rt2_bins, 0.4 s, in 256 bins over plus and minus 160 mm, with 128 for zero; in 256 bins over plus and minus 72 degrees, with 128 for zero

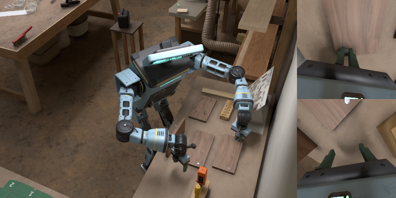R 552 -240 856, 0 0 -100, 100 1 0, 76. L 605 207 810, 0 0 -100, -99 -17 0, 13. Base. Camera 1300 -910 2312, -62 40 -68, 58 81 -5

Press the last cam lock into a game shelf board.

0 128 128 128 128 128 128 79 129 126 131 128 127 128 191 128 128 128
